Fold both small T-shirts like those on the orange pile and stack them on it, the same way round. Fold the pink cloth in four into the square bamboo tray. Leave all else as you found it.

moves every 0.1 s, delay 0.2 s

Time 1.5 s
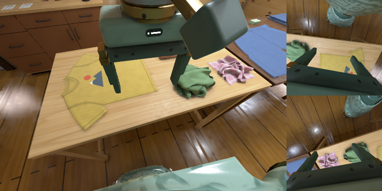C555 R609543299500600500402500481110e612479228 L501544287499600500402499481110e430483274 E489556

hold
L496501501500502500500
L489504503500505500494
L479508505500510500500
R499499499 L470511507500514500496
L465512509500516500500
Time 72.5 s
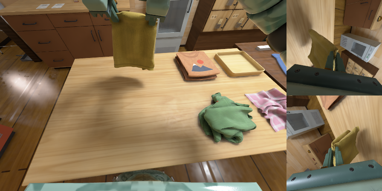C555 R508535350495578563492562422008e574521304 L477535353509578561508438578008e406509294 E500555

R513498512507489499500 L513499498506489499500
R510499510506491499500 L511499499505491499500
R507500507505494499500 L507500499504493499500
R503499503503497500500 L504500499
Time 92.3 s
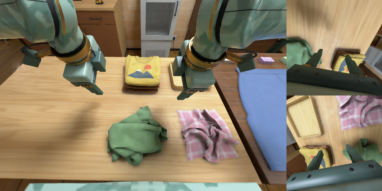C555 R529565306500597524502524403073e601516292 L464565309500597524499476597073e393521289 E500555

R508494472486500499500 L485494475487500500500
R507495476489500499500 L488495478488500501500
R505496482492500499500 L491496484491500501500
R503498490 L495498491
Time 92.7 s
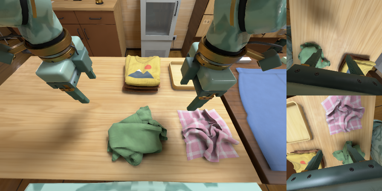C555 R532563295500600505502505400077e604513289 L458563299501600506499494600077e387518284 E500555

R501499497498500500503 L498499497499500500503
hold
hold
hold
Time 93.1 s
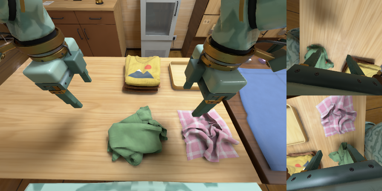C555 R533562291500600499502499400080e605512288 L456562296500600501499499600080e386517282 E500555

hold
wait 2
B493504500
L500500499 B482510500
B469517500
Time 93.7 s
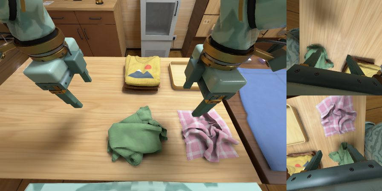C555 R533562292500600499502499400080e605512288 L456562296500600500499500600080e386517282 E500555

B459523500
B453526500
B453526500
B457524500
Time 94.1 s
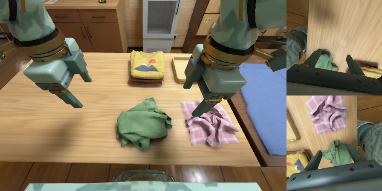C555 R533562292500600499502499400080e607512290 L456563296500600500499500600080e387517284 E500555

B465519500
B476513500
hold
hold
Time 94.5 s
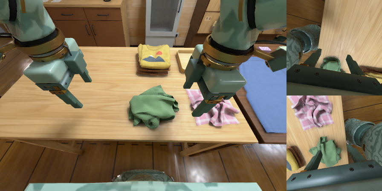C555 R533562292501600500502500400080e606512289 L456563296500600501499499600080e387518284 E500555

hold
hold
hold
hold
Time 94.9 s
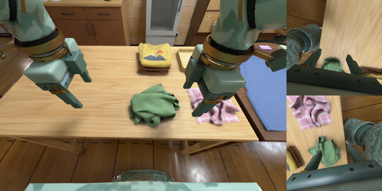C555 R533562291500600499502499400080e605512287 L456563296500600500499500600080e385517281 E500555

hold
R502500500500500501500 L503500501500503500500
R503501500500500503497 L507499503500507500500
R505502501500500504500 L512499506500512500500
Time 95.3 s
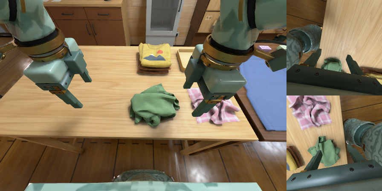C555 R533562292500600499502499400080e605512287 L456563296500600500499500600080e385517282 E500555

R507504501501500505497 L515500507500516500497
R507504501501499506500 L515501507500517500500
R506504501500499506500 L516501507500517500500
R506505501500500506500 L516501508501517500500
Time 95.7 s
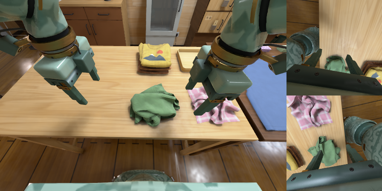C555 R535564292494600500502500400075e610515285 L461563299500600500518500598077e390518286 E500555

R505505502500500506496 L516502508501517500500
R505506501500500506500 L516502507500517500500
R504506501501500506500 L517502507500517500500
R503507501501500506500 L517502507500516500500
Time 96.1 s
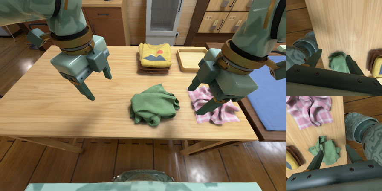C555 R538566293486599500503500400071e616521281 L467563302500600500541500591077e396521291 E500555

R503506501500499506497 L517502508500516500497
R503507501500499506500 L516503508500517500500
R502507501500500506500 L517503507501517499500
R501507501501500506500 L517503506501517499500e518514510
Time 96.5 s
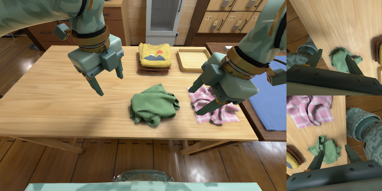C555 R539569294477597500504501400068e621527277 L474565306500600500562501579074e403523296 E500555

R501507501501500506496 L517504506500517500500
R501508501500500506500 L517504507500517500500
R500508501500499506500 L517504507500517500500
R500508500500499506500 L517504507501517500500
